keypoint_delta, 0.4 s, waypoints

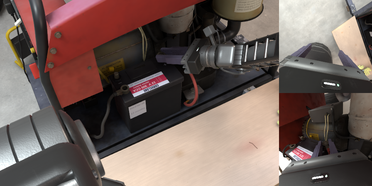R 24 697 735, -83 33 45, 47 0 88, 25. L -75 430 80, 0 100 0, 31 0 95, 110. Camera 903, -6 77 64, 100 7 0

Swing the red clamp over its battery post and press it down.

R500500500493499486507499513 L500500500500500500500500500
